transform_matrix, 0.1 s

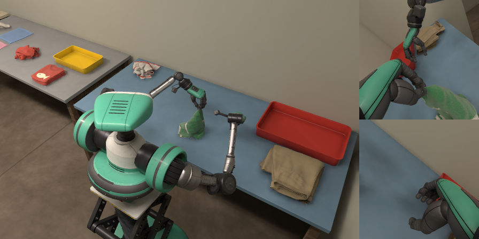R 629 -241 146, 12 11 -99, 98 14 13, 45, tips 15 17 124, 21 77 125, 4 77 125, -12 77 122, -28 79 109. L 602 -37 210, 3 -19 -98, -13 97 -19, 0, tips 18 -39 124, 21 -52 126, 8 -52 126, -12 -47 122, -28 -49 109. Base. Camera -497 -649 1296, 60 41 -68, 55 -84 -3
right matrix: -0.148 0.982 0.119 0.629 0.985 0.136 0.107 -0.241 0.089 0.133 -0.987 0.146; gripper: 0.045; thumb: 0.015 0.017 0.124; index: 0.021 0.077 0.125; middle: 0.004 0.077 0.125; ring: -0.012 0.077 0.122; little: -0.028 0.079 0.109
left matrix: -0.992 -0.126 0.025 0.602 -0.129 0.974 -0.188 -0.037 -0.001 -0.190 -0.982 0.210; gripper: 0.000; thumb: 0.018 -0.039 0.124; index: 0.021 -0.052 0.126; middle: 0.008 -0.052 0.126; ring: -0.012 -0.047 0.122; little: -0.028 -0.049 0.109
base: 0.000 0.000 0.000

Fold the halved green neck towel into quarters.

right matrix: -0.148 0.983 0.112 0.631 0.985 0.136 0.104 -0.230 0.087 0.126 -0.988 0.144; index: 0.022 0.077 0.126; middle: 0.004 0.076 0.125; little: -0.028 0.080 0.109
left matrix: -0.983 -0.178 0.032 0.603 -0.181 0.967 -0.179 -0.015 0.001 -0.182 -0.983 0.198; thumb: 0.022 -0.081 0.099; index: 0.019 -0.025 0.112; middle: 0.005 -0.039 0.118
